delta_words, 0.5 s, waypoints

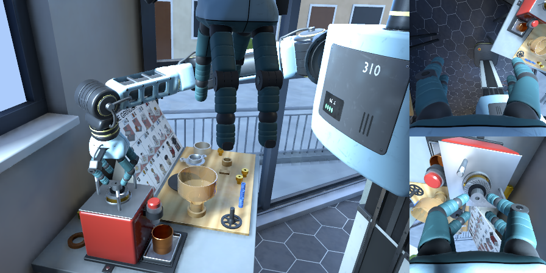R -208 395 620, 1 97 26, -100 0 5, 28, tips 19 -22 131, 19 22 131, -19 22 131, -19 -22 131. L 28 99 291, 0 100 0, -17 0 99, 112, tips 19 66 131, 19 -66 131, -19 -66 131, -19 66 131. Base. Camera 605, 1 42 91, 100 -3 0

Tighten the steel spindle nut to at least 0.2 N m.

R left 6 down 13 away 7 ccw 28 close 11t500505500i500495500m500494500r500506500 L right 0 tipaway 0 B501500500
